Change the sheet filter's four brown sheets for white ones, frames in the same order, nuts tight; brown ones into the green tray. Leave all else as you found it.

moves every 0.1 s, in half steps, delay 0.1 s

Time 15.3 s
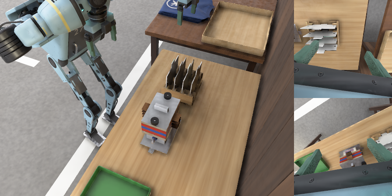C549 R453654450501600500560500580110e389618410 L541664513500600500560500580110e525621587

hold
B501498501
B504494504
B508489509
B513483514
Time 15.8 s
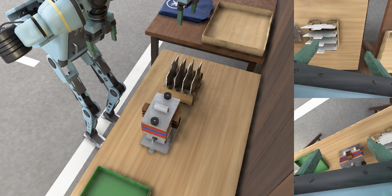C549 R454654449501600500559500581110e390618407 L541664512500600500559500581110e525621586

B517477517
B520473520
B522470523
B524468525
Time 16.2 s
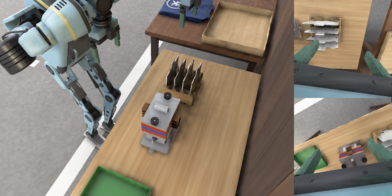C549 R460654436501600500553500585110e399618392 L543664506500600500553500585110e522622579

B526466527
B526465527
B526465527
B525467526
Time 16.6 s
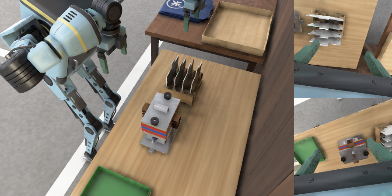C549 R468654424501600500547500588110e412618374 L546664499499600500547500588110e519622570

B523469525
B521472522
B518476519
B515480515
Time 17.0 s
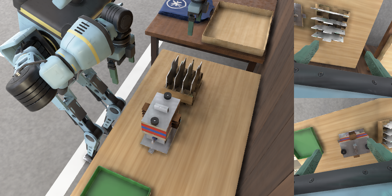C549 R477654413501600500540499591110e423618359 L549664494499600500541500591110e517621563

B511485511
B507491507
hold
hold
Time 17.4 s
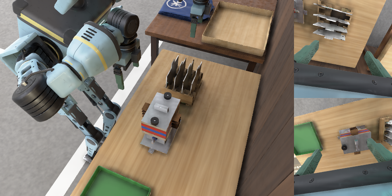C549 R480654409501600500538499592110e428618354 L550664492499600501538500592110e517621560

hold
hold
hold
hold
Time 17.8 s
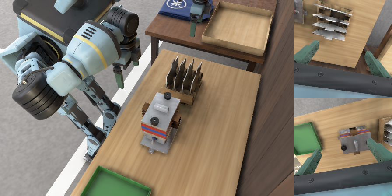C549 R480654410501600500538500592110e428618355 L550664492499600500538500592110e517621560

hold
hold
R495522474500492500482 L487514475500512500493
R489546445500484502460 L471528445498524500483
R484562419500480502465 L460538420500534498500
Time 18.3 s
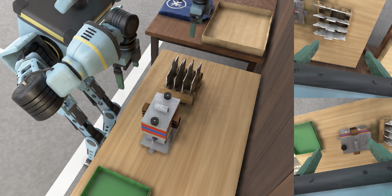C549 R479658406501600500534500594095e424623351 L548667489499600500544500590097e518623557

R484568411500476500460 L455542411500540498490
R482574410500474500468e436552464 L452546408500542500500e512512431
R483574417500476500477e438544473 L451546410500542500490e509510426
R488572442500484500500 L451546410500542500500e508512424
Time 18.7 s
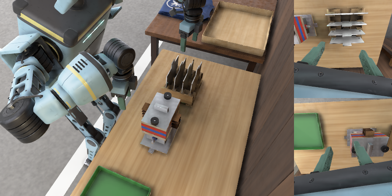C549 R476673387500600500517500599037e411634343 L538676469500600500568500573076e521625542

R494566470500492500500 L452548408500542500490
R499540487 L454546409500542500500
R501512496 L454544409498542500490
L453546410498540500500
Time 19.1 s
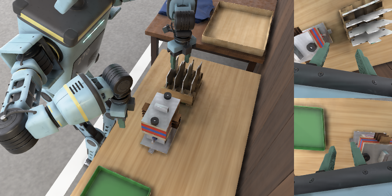C549 R475684381500600500511500599036e408639342 L528686449500600501588500547056e520630523

L453546412500540500493
L459540422500534500500e479522424
R500500500 L468530438500528500500e479514443
L482516468498516500500
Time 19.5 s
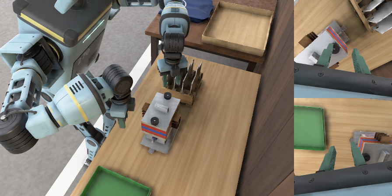C549 R475684381500600500511500599036e408639342 L518696430500600501598500519046e516635507

hold
L502500500
hold
L500502500
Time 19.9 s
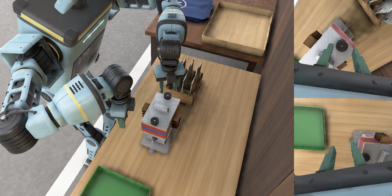C549 R475684381500600500511500599036e408639342 L517697429500600500599500517046e516636506

L498516498
L499534496
L499542496
L499540496
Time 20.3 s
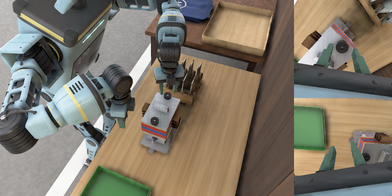C549 R475684381500600500511500599036e408639342 L517701428500600500599500517046e516639505

L501526496
L500514498
hold
hold
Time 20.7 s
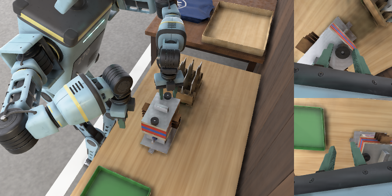C549 R475684381500600500511500599036e408639342 L517707427500600500599500517046e516641504

L500500500502500500466
hold
hold
hold
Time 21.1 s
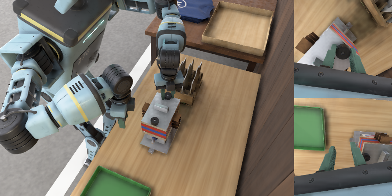C549 R475684381500600500511500599036e408639342 L517707427500600501599500517030e516641504

hold
hold
L500500500498450500500
L500500500498400500500
L500500500500384502500e498486502
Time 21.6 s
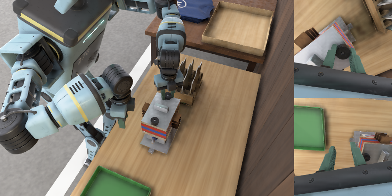C549 R475684381500600500511500599036e408639342 L517707427500600500586500551030e516641504

L500500500500382502500
L500500500498382502500
L500500500498382502500
L500500500498380500500
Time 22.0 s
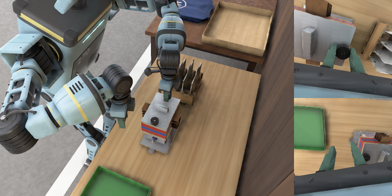C549 R475684381500600500511500599036e408639342 L517706427500600500515500599030e515638503

L500500500498380500500e496484497
L500500500498382500500
L500500500498382500500
L500500500498382500500
